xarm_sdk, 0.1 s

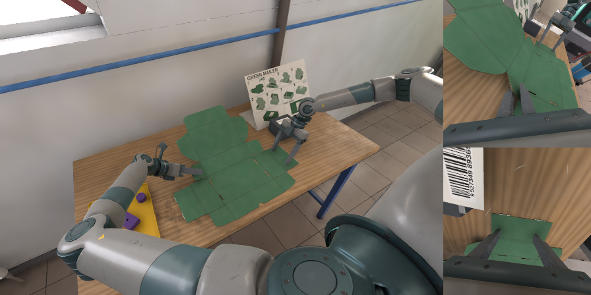R 581 -234 18, -1 38 -92, -100 -3 0, 90. L 668 165 44, 2 -78 -63, -81 -39 45, 16. Base. Camera 91 336 762, 64 -33 -70, -48 -88 -3
right.set_servo_cartesian([580.8, -233.7, 18.0, -179.9, 22.4, -88.1])
right.set_gripper_position(596)
left.set_servo_cartesian([668.3, 165.3, 43.7, 144.7, -39.4, -40.3])
left.set_gripper_position(103)
base.move(0.0, 0.0, 0.0)

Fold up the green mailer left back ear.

right.set_servo_cartesian([578.9, -234.8, 2.1, -179.8, 22.0, -89.6])
right.set_gripper_position(598)
left.set_servo_cartesian([663.4, 167.7, 38.8, 159.8, -47.1, -63.2])
left.set_gripper_position(0)
